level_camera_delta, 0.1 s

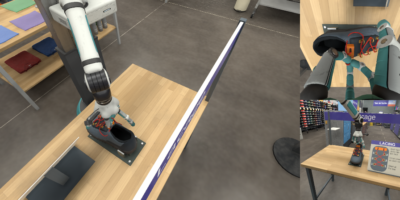R -173 655 387, 0 100 0, -7 0 100, 1, tips 0 -8 133, 98 -32 141, 5 7 133, -5 8 133, -96 -31 141. Base. Camera 849, 0 80 61, 100 0 0

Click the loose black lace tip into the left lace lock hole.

R498501500500500500499t500510492i493502503m495493493r506491492l505501503 B500500500
